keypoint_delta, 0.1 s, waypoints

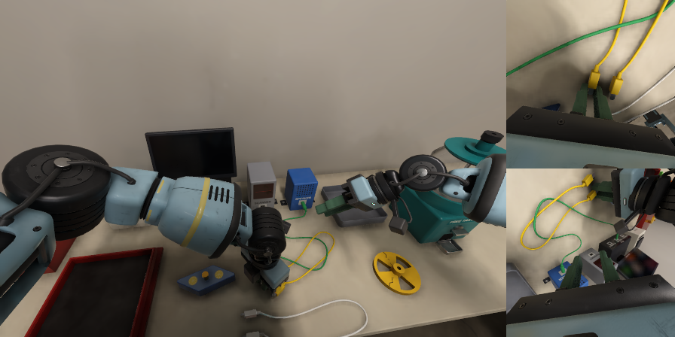R 179 399 337, -72 68 14, -68 -64 -36, 33. L 24 543 230, 0 100 -1, 63 0 -77, 13. Base. Camera 557, 0 62 78, 100 0 0

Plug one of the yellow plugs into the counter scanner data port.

R499499498502501502501501502 L499463505493499510509499491 B500501500
